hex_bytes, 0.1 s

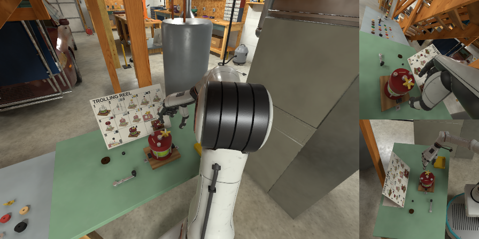R -41 507 593, -17 99 4, -96 -17 22, 52, tips 21 15 177, 22 116 178, 9 62 106, -14 57 94, -30 55 84. Base. Camera 722, 0 63 77, 100 0 0

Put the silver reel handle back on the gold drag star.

8008008008008008009597FF7CC80680D83E8067FA80686B800800800800800800800800800
